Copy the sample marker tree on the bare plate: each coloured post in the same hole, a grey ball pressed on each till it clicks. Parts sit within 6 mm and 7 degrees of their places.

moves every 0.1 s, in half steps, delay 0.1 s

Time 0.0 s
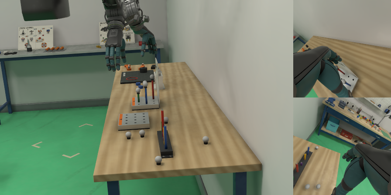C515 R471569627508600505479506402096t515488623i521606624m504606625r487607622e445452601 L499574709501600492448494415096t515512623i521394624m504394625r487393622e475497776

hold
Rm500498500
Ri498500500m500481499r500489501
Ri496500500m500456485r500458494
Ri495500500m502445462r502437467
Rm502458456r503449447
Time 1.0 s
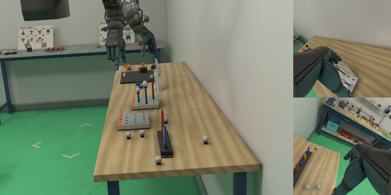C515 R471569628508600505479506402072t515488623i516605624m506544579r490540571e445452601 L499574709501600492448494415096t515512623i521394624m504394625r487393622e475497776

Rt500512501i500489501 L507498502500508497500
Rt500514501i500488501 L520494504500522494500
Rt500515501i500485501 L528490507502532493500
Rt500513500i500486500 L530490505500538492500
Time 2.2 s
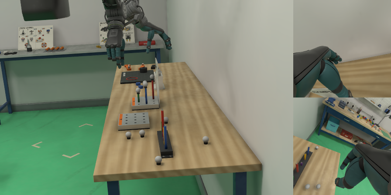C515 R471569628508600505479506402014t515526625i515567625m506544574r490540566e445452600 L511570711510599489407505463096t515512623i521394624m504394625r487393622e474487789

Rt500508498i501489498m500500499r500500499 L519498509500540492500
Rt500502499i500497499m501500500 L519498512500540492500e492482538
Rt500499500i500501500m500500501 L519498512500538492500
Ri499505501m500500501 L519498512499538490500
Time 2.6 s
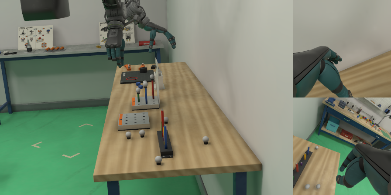C515 R471569628508600505479506402006t515531623i516560624m507544574r490540566e446452600 L515570713513598487401512489096t515512623i521394624m504394625r487393622e473484797

Rt500499501r500500501 L518502513499538493500
L516502515500538492500
L518500513500540492500e486488538
L515502516499540490500e486492535
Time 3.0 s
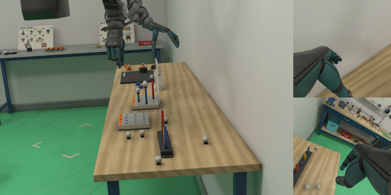C515 R471569628508600505479506402010t515529624i515564625m506544575r490540566e446452601 L519570715515597483403517515096t515512623i521394624m504394625r487393622e471482805

L515502516499540490500
L515504516500538492500
L515506516500538492500
L512506519500538492500
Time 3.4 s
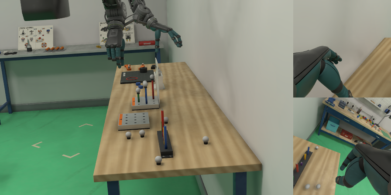C515 R471569628508600505479506402010t515529625i515564625m506544575r490540566e445452601 L522570718515596479412523541096t515512623i521394624m504394625r487393622e468481811

L512506519500538492500
L512506519500540492500
L512508519500540492500
L511510520500538492500
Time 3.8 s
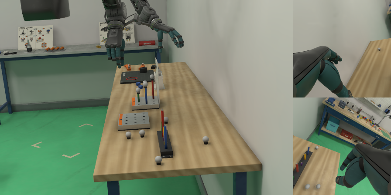C515 R471569627508600505479506402010t515529625i515564625m506544575r490540566e445452601 L525571722515596475428528563096t515512623i521394624m504394625r487393622e466482817

L509510519500538492500
L509510519500540492500
L509510522500540492500
L509512522500538492500
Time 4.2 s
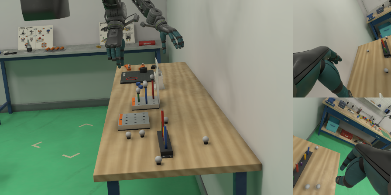C515 R471569628508600505479506402010t515529625i515564625m506544575r490540566e446452601 L527573726514595471450532580096t515512623i521394624m504394625r487393622e464485820

L508512523500538492500
L509512524500538492500e497534503
L509512524500540492500e500534497
L509514527500540492500e506532489
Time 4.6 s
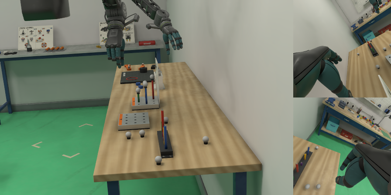C515 R471569628508600505479506402010t515529625i515564625m506544575r490540566e446452601 L528576730511594468475534591096t515512623i521394624m504394625r487393622e464490820

L510514526500538492500e508524482
L509514527499534493500e509524481
L508510520500524494500
L502508511501512499500
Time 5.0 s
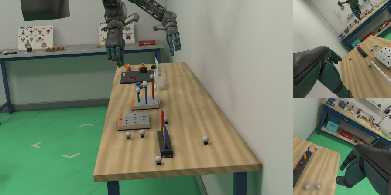C515 R471569627508600505479506402010t515529625i515564625m506544575r490540566e445452601 L530578735508593465501535594096t515512623i521394624m504394625r487393622e465496818

hold
L500500500500500500500
hold
hold
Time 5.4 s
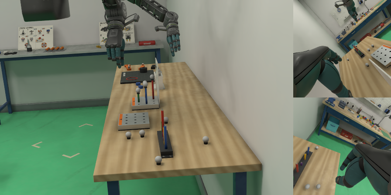C515 R471569628508600505479506402010t515529625i515564625m506544575r490540566e445452600 L530579736508593465504535594096t515512623i521394624m504394625r487393622e466497816

hold
R499502501503504500500
R497506506507510499500e497500491
R495510510514522495500e492502488
R494514517521534494500e486506483
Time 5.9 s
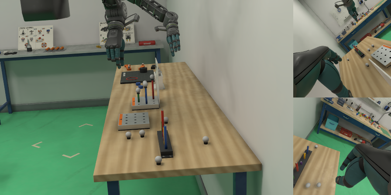C515 R471570628509599507475510404010t515529625i515564625m506544575r490540566e445453600 L530579736508593465503535594096t515512623i521394624m504394625r487393622e466497816

R493518525531546493500e475512474
R496518537539556491500e469516466
R503518544544570489500e462522462
R511514550550582489500e455528457
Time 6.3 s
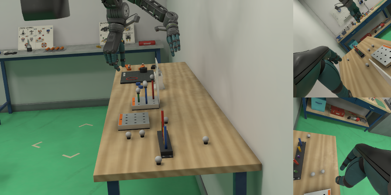C515 R470573635520595524446532422010t515529625i515564625m506544575r490540566e441454595 L530579736508593465503535594096t515512623i521394624m504394625r487393622e466497816

R522508556556592489500e449534454
R539498559563604491500e445540453
R556490557567614492500e442548453
R572478548571622497500e438556454
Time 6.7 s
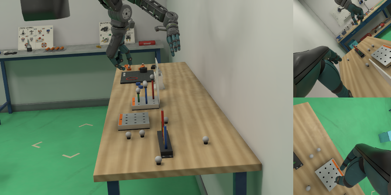C515 R477574646549580536418556488010t515529625i515564625m506544575r490540566e432461587 L530579736508593465503535594096t515512623i521394624m504394625r487393622e466497816

R587468534576628500500e436564458
R600462513581632504500e433572461
R607460488585636509500e433580467
R606464461589636513500e432586471
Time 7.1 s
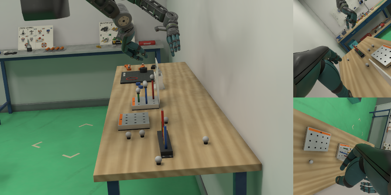C515 R496567651574565517450536579010t515529625i515564625m506544575r490540566e420472579 L530579736508593465503535594096t515512623i521394624m504394625r487393622e466497816

R600470437593636515500
R588484415596632517500
R570504399596628520500
R550524393593624520500
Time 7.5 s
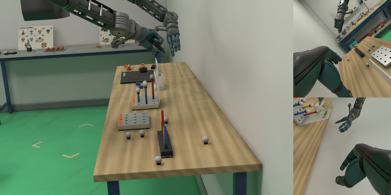C515 R514562636569572492536474590010t515529625i515564625m506544575r490540566e408488575 L530579736508593465503535594096t515512623i521394624m504394625r487393622e466497816

R529544393588620521500e459592508
R508562403586612521500e464588514
R490574416580604521500e471582519
R475582433573596522500e474578522
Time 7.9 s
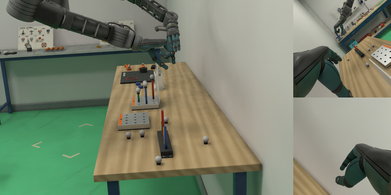C515 R518572616550587494587451511010t515529625i515564625m506544575r490540566e400506576 L530579736508593465503535594096t515512623i521394624m504394625r487393622e466497816

R465586451566588524500e479572525
R459584467556578522500e485564525
R458576484547568521500e489554524
R459568494539556521500e492548524
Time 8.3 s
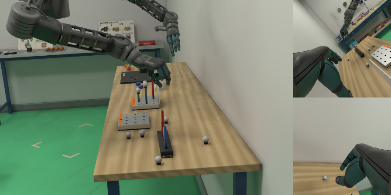C515 R511589608536593509578475443010t515529625i515564625m506544575r490540566e396520580 L530579736508593465503535594096t515512623i521394624m504394625r487393622e466497816

R463556502531544518500e494538520
R472544505524534514500e497528514
R480528505514524509500
R489514502508512506500
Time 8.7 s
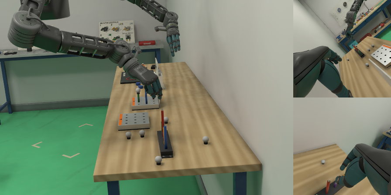C515 R504600608530593519559498420010t515529625i515564625m506544575r490540566e394528584 L530579736508593465503535594096t515512623i521394624m504394625r487393622e466497816

R494506503503504503500
hold
hold
hold
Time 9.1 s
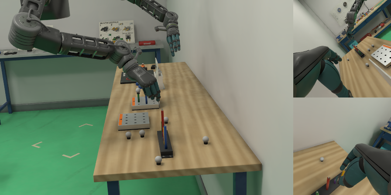C515 R503601609529594520557500418010t515529625i515564625m506544575r490540566e394529585 L530579736508593465503535594096t515512623i521394624m504394625r487393622e466497816

hold
R501506499 L500508500
R500522500e501520501 L500522500e500524500
R500538500e500536500 L500538500e500540500
R499546501e500546500 L500546500e500548500
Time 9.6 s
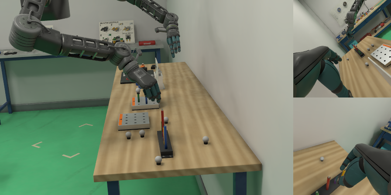C515 R503604609529594520557500418010t515529625i515564625m506544575r490540566e394531585 L530582736508593465504535594096t515512623i521394624m504394625r487393622e466498816

R500540500e501542499 L500540500e500542500
R500528500e500530497 L501528499e500530500
L500512500
hold
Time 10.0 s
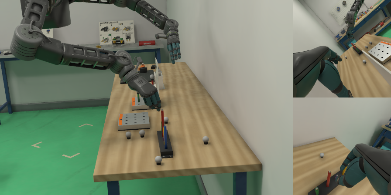C515 R503611609529594520557500418010t515529625i515564625m506544575r490540566e394539585 L530589736508593465503535594096t515512623i521394624m504394625r487393622e466507816

hold
hold
hold
R503516500
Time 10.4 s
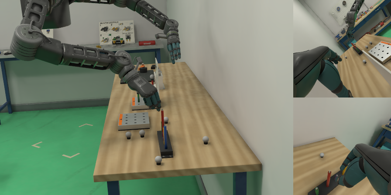C515 R503611609529594520557500418010t515529625i515564625m506544575r490540566e394539585 L530589736508593465503535594096t515512623i521394624m504394625r487393622e466507816

R504532502
R505552506
R508558506
R510558507
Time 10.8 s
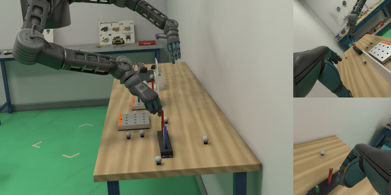C515 R504618609529594520557500418010t515529625i515564625m506544575r490540566e394543588 L530589736508593465503535594096t515512623i521394624m504394625r487393622e466507816

R508544506
R505526506
R501510501
hold
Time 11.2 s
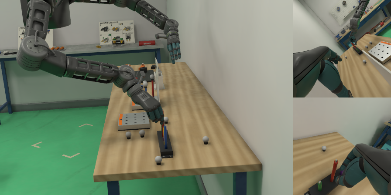C515 R506625610529594520557500418010t515529625i515564625m506544575r490540566e396550593 L530589736508593465503535594096t515512623i521394624m504394625r487393622e466507816

hold
hold
R506514503
R511528509
R515540513e516526523
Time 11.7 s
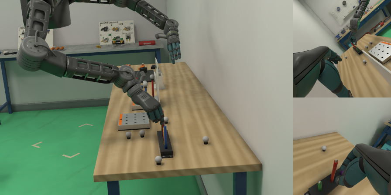C515 R506626610529594520557500418010t515529625i515564625m506544575r490540566e396551593 L530589736508593465503535594096t515512623i521394624m504394625r487393622e466507816

R514540512e516524523
R511536509e513520520
R507528507
R504516504
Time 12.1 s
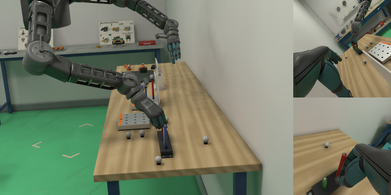C515 R509634612529594520557500418010t515529625i515564625m506544575r490540566e399556598 L530589736508593465503535594096t515512623i521394624m504394625r487393622e466507816

hold
R501500499
hold
hold
hold
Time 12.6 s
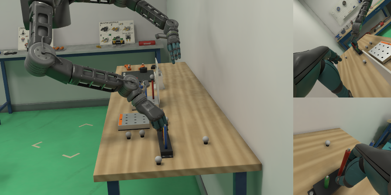C515 R509636613529594520557500418010t515529625i515564625m506544575r490540566e400557599 L530589736508593465503535594096t515512623i521394624m504394625r487393622e466507816

Rt500506500i501495500
hold
Rt500506500
Rt500505500i500495500
Rt500505500i500496500
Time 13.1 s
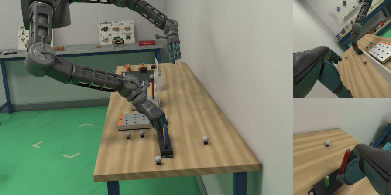C515 R509636613529594520557500418001t515535625i516559625m506544575r490540566e400557599 L530589736508593465503535594096t515512623i521394624m504394625r487393622e466507816

Rt500502500i500498500
Rt500505498i501496498m500500499r500500499
Rt501509497i502492497m500500497r500500497
R500498500t501512496i502489496
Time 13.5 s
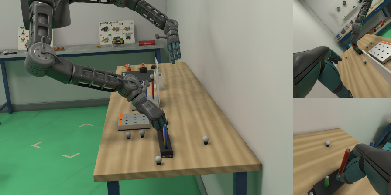C515 R509636613529594520557500418000t515537625i516558625m506544574r490540566e400557599 L530589736508593465503535594096t515512623i521394624m504394625r487393622e466507816

R500478500t501511496m500500497r500500497
R496458504t501511496i501489496m500500497r500500497
R478448529500496500500m500500497
R453454561500494500500m500500497r500500497
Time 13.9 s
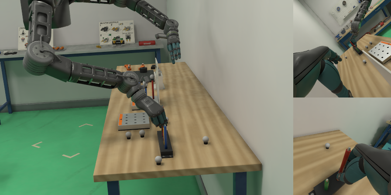C515 R509630613529594520557500418000t515538624i516558625m506544570r490540562e399555597 L530589736508593465503535594096t515512623i521394624m504394625r487393622e466507816

R435466585500490500500e462488489
R432476594500488500500m500500497r500501497e465494497
R437484600500488500500e471506508
R447488607501488501500e478518520
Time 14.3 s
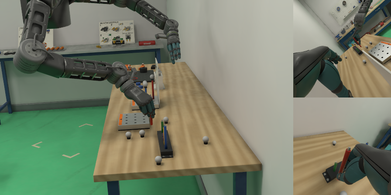C515 R496624630528594522562499422000t515538624i516558625m506544567r490541559e392553595 L530589736508593465503535594096t515512623i521394624m504394625r487393622e466507816

R461492613501486501500m500500497r500501498e489532532
R476494618500486500500e500540544
R490496621500486500500e512550554
R500500620501488499500m500501498r500501499e520552563
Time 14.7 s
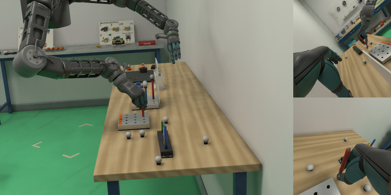C515 R489623653525594524569500428000t515538624i516558625m507544564r490542557e389558601 L530589736508593465503535594096t515512623i521394624m504394625r487393622e466507816

R506506609503490500500e522550564
R507512595501492501500e522540562
R505522564500494500500
R502526537500496500500
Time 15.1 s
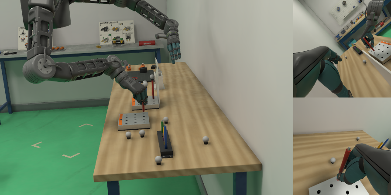C515 R490624674523594526574500433000t515538624i516558625m507545563r490543556e393568614 L530589736508593465503535594096t515512623i521394624m504394625r487393622e466507816

R498522513
hold
hold
hold
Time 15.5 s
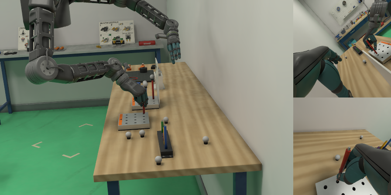C515 R490628677523594526575500433000t515538624i516558625m507545563r490543556e394570618 L530589736508593465503535594096t515512623i521394624m504394625r487393622e466507816

hold
R497510500497500497500
R496520501496500493500
R494522503
R496514501
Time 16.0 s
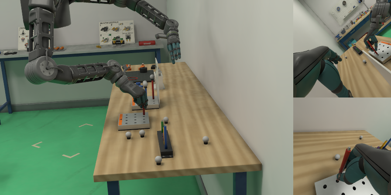C515 R490630677526593525575497433000t515538624i516558625m507545563r490543556e394570618 L530589736508593465503535594096t515512623i521394624m504394625r487393622e466507816

R499508499
R500508500
hold
hold
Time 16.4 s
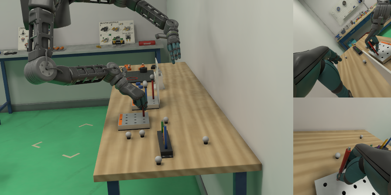C515 R489632677526593525575497433000t515538624i516558625m507545563r490543556e393571619 L530589736508593465503535594096t515512623i521394624m504394625r487393622e466507816

hold
R500506500
R500514500
R500518500
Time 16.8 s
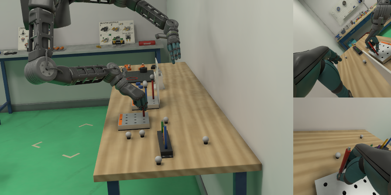C515 R489633677526593525575497433000t515538624i516558625m507545563r490543556e393571619 L530589736508593465503535594096t515512623i521394624m504394625r487393622e466507816

R499518499
R500514500
R500512500
hold
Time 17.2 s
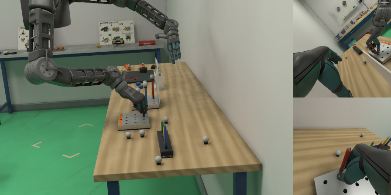C515 R489636677526593525575497433000t515538624i516558625m507545563r490543556e393571620 L530589736508593465503535594096t515512623i521394624m504394625r487393622e466507816

hold
hold
R500500500500498500500t501505498i501494498
R500500500500496500500t499500500i500499500
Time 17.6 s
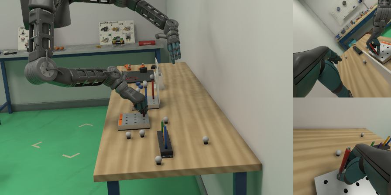C515 R489636677526593525575497433000t515538624i516557625m507545563r490543556e393571620 L530589736508593465503535594096t515512623i521394624m504394625r487393622e466507816

R500500500500494500500t500498500i500502500
R499498499500494500500t500496500i499505500
R495482494t500493500i499507500m500500502r500499502e502490479
R492464483t500493500m500497504r500499505
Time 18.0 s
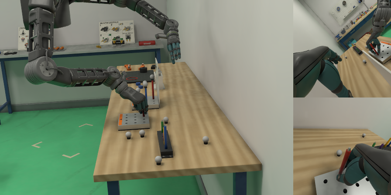C515 R489636677525593526577497436004t515534624i516561625m507545563r490543556e393571619 L530589736508593465503535594096t515512623i521394624m504394625r487393622e466507816

R500456453501500499500t500496500i500503500m500499505r500499506
R510460420504500499500m500498505r500499506
R522470395507500496500m500500507r500499505e496444422
R528480386509500495500r500499504e500438421
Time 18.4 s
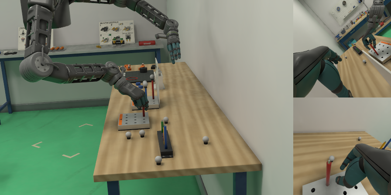C515 R490628666526593528577497436010t515529624i515565625m507543568r490541563e392566610 L530589736508593465503535594096t515512623i521394624m504394625r487393622e466507816

R532486385509502495500m499501504e502438429
R532490385509502495500e504438436
R534488384509502495500m500501501
R532490385509500495500m500500501
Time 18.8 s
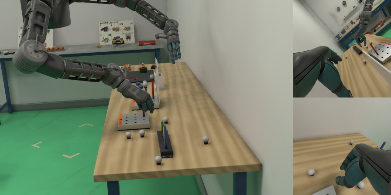C515 R496625643530590533576498436011t515529624i515565625m506543573r490540566e392553596 L530589736508593465503535594096t515512623i521394624m504394625r487393622e466507816

R533494392507502496500
R530500403507502496500
R529510429
R524520456504500499500
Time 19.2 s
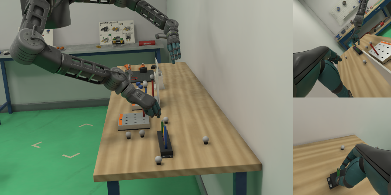C515 R503624623533587538576500435010t515529624i515565625m506543574r490540566e393543588 L530589736508593465503535594096t515512623i521394624m504394625r487393622e466507816

R516518482
hold
hold
hold
R504514507
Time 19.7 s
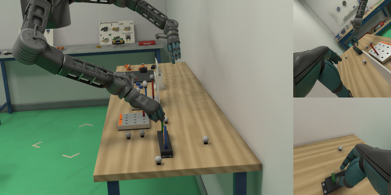C515 R505626619533586539576500435010t515529624i515565625m506543574r490540566e395543588 L530589736508593465503535594096t515512623i521394624m504394625r487393622e466507816

R509528513e511524517
R512538519
R514536517
R511534515
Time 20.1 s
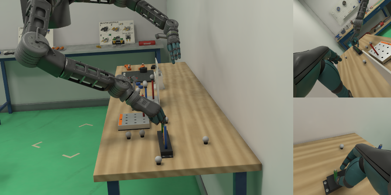C515 R507631621533586539576500435010t515529624i515565625m506543574r490540566e397547590 L530589736508593465503535594096t515512623i521394624m504394625r487393622e466507816

R508526512
R505514506
hold
hold
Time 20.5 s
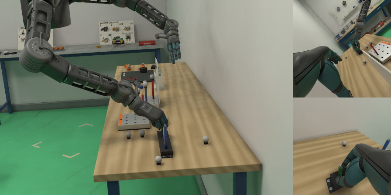C515 R509636623533586539576500435010t515529624i515565625m506543574r490540566e398552594 L530589736508593465503535594096t515512623i521394624m504394625r487393622e466507816

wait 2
Rt500504500i500496500
hold
Rt500504500i500495500
Rt500504500i500495500
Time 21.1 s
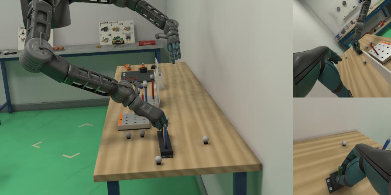C515 R509636623533586539576500435006t515532624i516562625m506543574r490540566e398552594 L530589736508593465503535594096t515512623i521394624m504394625r487393622e466507816

Rt500504500i500495500
Rt500504500i501495500
Rt500504500i501495500
Rt500503499i501496499
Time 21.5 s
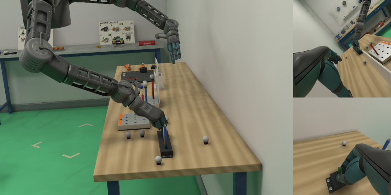C515 R509636623533586539576500435000t515535625i516558626m506543574r490540566e398552594 L530589736508593465503535594096t515512623i521394624m504394625r487393622e466507816

Rt500507498i501492497m500500498r500500498
Rt501511496i502489495m500500497r500500497
R500490500m500500497
R500468500t502512496i502489496m500500497r500500497
